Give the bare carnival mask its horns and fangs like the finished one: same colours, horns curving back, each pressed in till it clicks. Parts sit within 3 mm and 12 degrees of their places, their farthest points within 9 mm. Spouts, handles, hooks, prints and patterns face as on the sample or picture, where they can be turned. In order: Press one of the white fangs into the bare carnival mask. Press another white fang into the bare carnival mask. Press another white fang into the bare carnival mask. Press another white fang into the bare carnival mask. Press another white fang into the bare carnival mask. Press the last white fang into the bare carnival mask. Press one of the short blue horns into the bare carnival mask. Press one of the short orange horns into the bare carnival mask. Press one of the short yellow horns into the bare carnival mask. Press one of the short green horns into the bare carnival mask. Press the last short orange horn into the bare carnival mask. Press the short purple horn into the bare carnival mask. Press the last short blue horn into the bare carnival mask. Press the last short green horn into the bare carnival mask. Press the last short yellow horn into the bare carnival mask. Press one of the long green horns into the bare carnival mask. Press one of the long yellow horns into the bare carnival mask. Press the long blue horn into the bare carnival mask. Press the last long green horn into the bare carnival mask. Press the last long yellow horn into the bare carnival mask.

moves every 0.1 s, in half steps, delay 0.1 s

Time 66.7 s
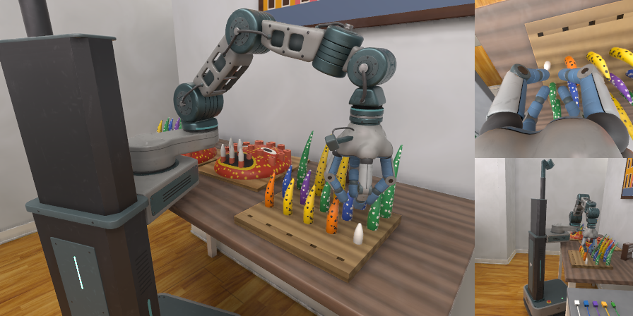C519 R561572385499600500520500598030t500476657i525500658m500525657r475500657e508484432

R505568489499502497500
R500556500e504526496
R499544502e506526496
R501530503
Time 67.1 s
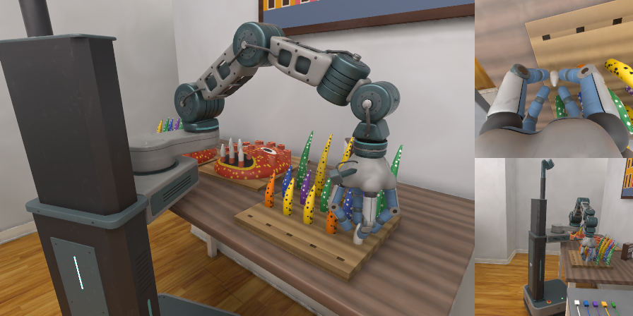C519 R562586382500600500521500598030t500476657i525500658m500525657r475500657e512492426

R500518500
R498510499500500500500
hold
hold
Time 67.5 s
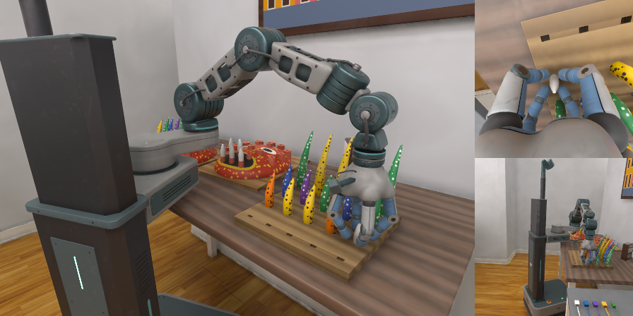C519 R562590382500600500521500598030t500476657i525500658m500525657r475500657e513494426

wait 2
Rt500505500i495500500m500496500r504500500
hold
Rt500505500i494500500m500496500r504500500
Rt500505500i494500500m500496500r504500500
